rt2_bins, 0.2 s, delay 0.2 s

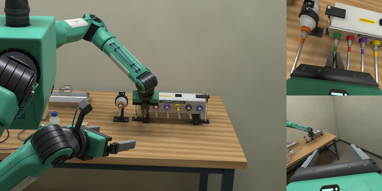R 347 -358 372, 63 74 -24, 76 -65 -1, 110. L 488 508 101, 4 57 -82, 100 -6 1, 9. Base. Camera 349 -1461 883, 6 94 -34, 100 -5 4

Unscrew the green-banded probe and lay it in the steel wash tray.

0 128 128 128 128 128 128 0 128 128 128 127 98 128 255 128 128 128
